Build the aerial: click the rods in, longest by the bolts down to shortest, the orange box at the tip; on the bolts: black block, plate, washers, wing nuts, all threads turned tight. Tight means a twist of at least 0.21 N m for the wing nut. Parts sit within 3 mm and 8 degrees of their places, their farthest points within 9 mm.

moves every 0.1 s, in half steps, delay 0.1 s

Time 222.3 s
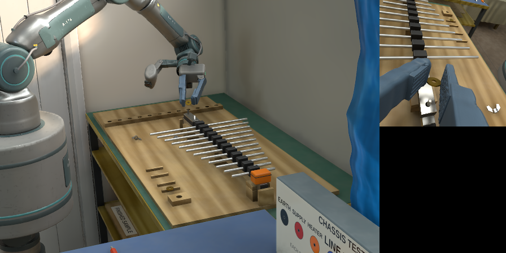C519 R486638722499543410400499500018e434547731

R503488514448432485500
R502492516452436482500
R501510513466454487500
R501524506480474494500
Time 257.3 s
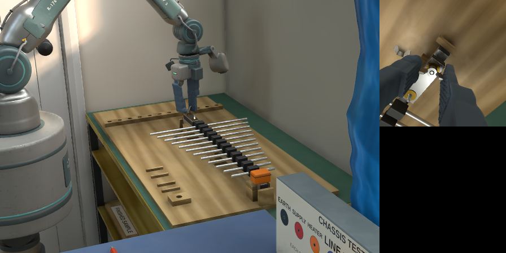C519 R491648731500600500581500559030e429518702

R503498485500616500500
R500498486500616500500
R497498483498616499500
R493496486499616497500
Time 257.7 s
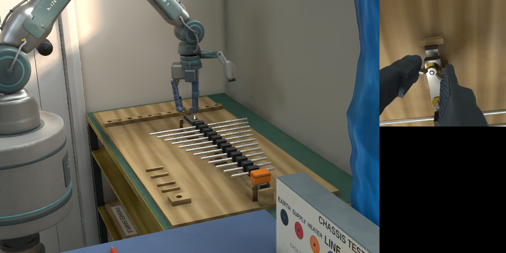C519 R492648729500600500599500483030e429518701

R490496486498616499500
R492498490500592500500
R494498494500550500500
hold
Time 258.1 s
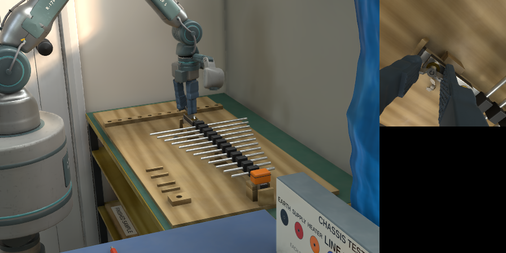C519 R490648726500600500564500423030e429517699

hold
hold
R498496499498500499510
R498496499498500499507
hold
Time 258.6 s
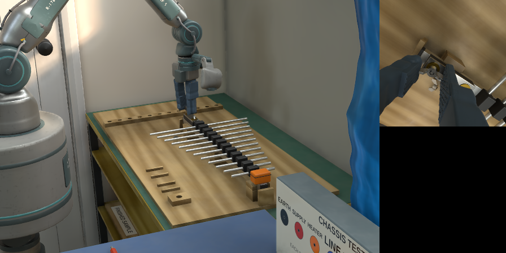C519 R490648726500600500562500422030e429517699

hold
hold
hold
R502498501500476500500
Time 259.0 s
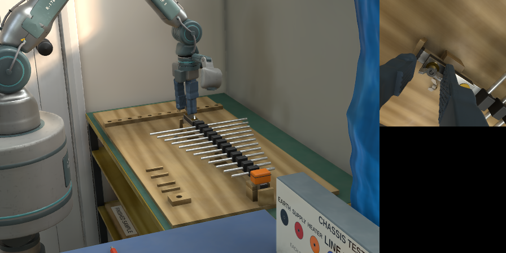C519 R491648726501600500562499422037e428517699

R506498506500434500500
R508498510500398500500
R507498512500386500500
R503498514500384500500
